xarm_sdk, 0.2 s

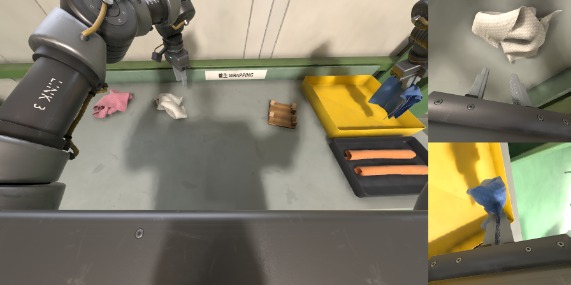R 584 -725 176, 1 -57 -82, 2 -82 57, 4. L 684 144 127, 0 0 -100, 77 64 0, 40. Base. Head 0 58. Camera 119 0 514, 53 0 -85, 0 -100 0
right.set_servo_cartesian([584.2, -724.7, 176.4, 145.4, 0.2, 1.5])
right.set_gripper_position(32)
left.set_servo_cartesian([683.6, 143.6, 126.5, -180.0, 0.0, 130.0])
left.set_gripper_position(309)
base.move(0.0, 0.0, 0.0)
head.move(0.0, 58.0)

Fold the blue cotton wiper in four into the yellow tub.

right.set_servo_cartesian([589.8, -750.6, 154.9, 145.2, -0.1, 1.7])
right.set_gripper_position(31)
left.set_servo_cartesian([683.6, 144.0, 126.3, -179.9, 0.0, 130.0])
base.move(-0.2, 0.0, 0.0)
